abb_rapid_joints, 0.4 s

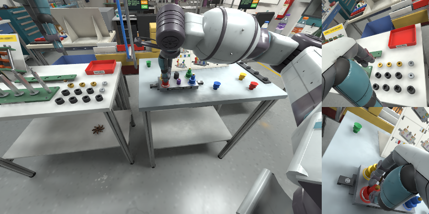R joints 117 74 -70 131 58 -107 96, 621 -383 78, 0 0 -100, 68 -73 0, 7, tips 20 44 152, 34 72 154, 9 71 153. L joints 138 24 -74 99 68 -98 70, 768 -45 265, 0 0 -100, -100 0 0, 119, tips 22 14 152, 30 -130 154, 6 -130 154. Torso joints 286. Base. Camera 240 -51 378, 55 -44 -71, -62 -78 0
T_ROB_R: MoveAbsJ [117.1,73.5,-70.3,131.4,58.1,-107.1,95.8], vmax, fine, tool0;
T_ROB_R: g_MoveTo 7.2;
T_ROB_R: Set_thumb [19.7,44.0,152.4];
T_ROB_R: Set_index [33.8,72.4,153.8];
T_ROB_R: Set_middle [8.5,70.9,153.3];
T_ROB_L: MoveAbsJ [137.9,24.2,-73.9,98.8,68.2,-98.3,69.7], vmax, fine, tool0;
T_ROB_L: g_MoveTo 119.0;
T_ROB_L: Set_thumb [21.5,13.5,151.9];
T_ROB_L: Set_index [29.9,-129.7,153.6];
T_ROB_L: Set_middle [5.8,-130.2,154.5];
Set_torso [286.0];
Set_base [0.0,0.0,0.0];

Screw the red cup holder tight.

T_ROB_R: MoveAbsJ [116.9,74.3,-70.2,131.7,58.0,-105.0,92.9], vmax, fine, tool0;
T_ROB_R: g_MoveTo 9.0;
T_ROB_R: Set_thumb [19.7,43.0,152.4];
T_ROB_R: Set_index [33.8,73.5,153.8];
T_ROB_R: Set_middle [8.6,72.0,153.3];
